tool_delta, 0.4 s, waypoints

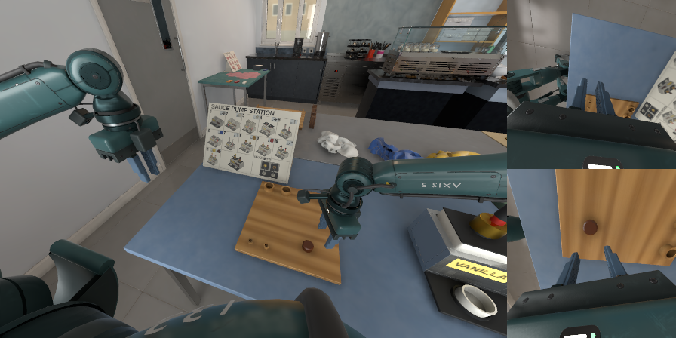R 196 426 246, 0 100 0, -1 0 100, 45. L -245 258 305, 0 100 0, 34 0 94, 17. Base. Camera 518, 0 63 78, 100 0 0

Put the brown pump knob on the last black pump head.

R536502524500500503500 L500500500 B500500500
